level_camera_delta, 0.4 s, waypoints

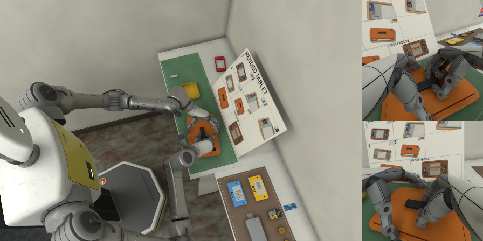R 47 1058 397, -5 74 67, 100 0 8, 9, tips 17 32 122, 18 68 124, 7 47 80, -11 43 71. L 45 1054 417, 3 87 -49, -100 4 0, 104, tips 8 21 127, 25 -122 129, 6 -122 130, -11 -125 125. Base. Camera 1075, -5 91 42, 100 6 0

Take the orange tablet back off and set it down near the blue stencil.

R500501501500500500491t503531486i506470480m500500496r500500497 L499511499499500498500t500498501i500500500m500500500r499502501 B500500500
